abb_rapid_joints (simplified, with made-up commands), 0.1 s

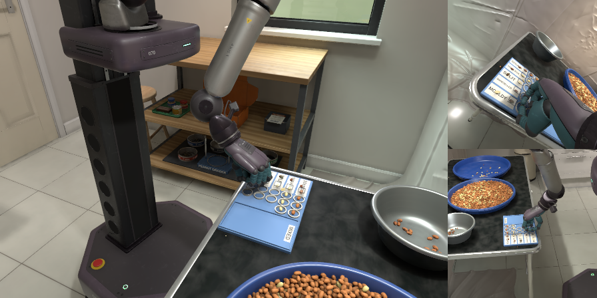R joints -27 81 -24 121 -14 -61 30, 415 29 13, 3 0 -100, 97 22 3, 0, tips 17 36 106, 19 54 108, 7 44 69, -10 41 61, -22 40 56. Torso joints 747. Base. Camera 713 -513 486, -50 70 -51, 81 59 1
MoveAbsJ [-27.1,81.2,-23.9,121.2,-13.9,-61.1,29.6], v10, fine, tool0;
g_MoveTo 0.0;
Set_thumb [17.3,36.4,106.3];
Set_index [18.9,53.6,107.8];
Set_middle [6.6,43.9,68.9];
Set_ring [-9.7,41.0,61.3];
Set_little [-21.6,39.5,55.5];
Set_torso [746.7];
Set_base [0.0,0.0,0.0];

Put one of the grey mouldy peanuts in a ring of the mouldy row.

MoveAbsJ [-27.2,81.7,-23.6,120.8,-13.0,-61.1,29.5], v30, fine, tool0;
Set_thumb [17.4,37.4,105.1];
Set_index [18.9,51.9,107.4];
Set_middle [6.5,43.9,68.9];
Set_ring [-9.8,40.9,61.5];
Set_little [-21.4,39.5,55.4];
